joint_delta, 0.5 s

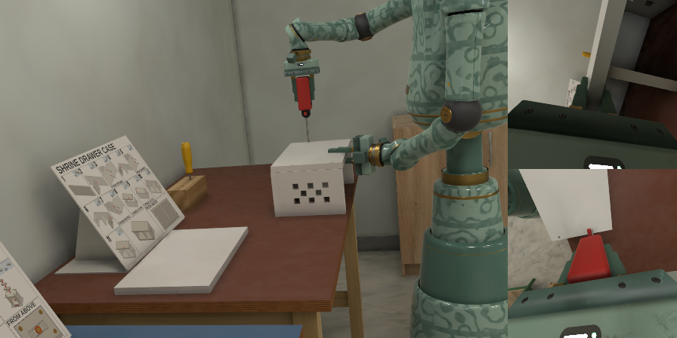R joints 66 49 -70 101 111 -114 -1, 446 -260 1099, 0 0 -100, 100 -4 0, 42. L joints 2 5 -62 72 -97 -53 46, 362 -52 939, 94 -34 0, 0 0 -100, 17. Torso joints 508. Base. Camera 298 1729 1297, 17 -96 -21, -98 -15 -11

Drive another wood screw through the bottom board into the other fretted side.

R508523501505518494503490 L497502503507508511486483
